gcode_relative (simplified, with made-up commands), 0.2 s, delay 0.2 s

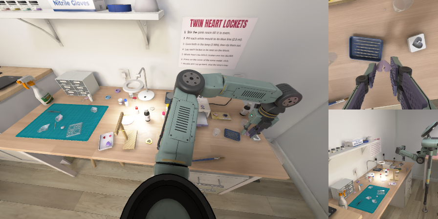R 592 -414 84, 0 0 -100, -21 -98 0, 27. Base. Head 4 45. Camera 237 6 581, 70 5 -71, 7 -100 0

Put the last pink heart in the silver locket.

G91 G1 X22.3 Y4.0 Z-2.0 A0.0 B0.1 C-18.2 S23.9
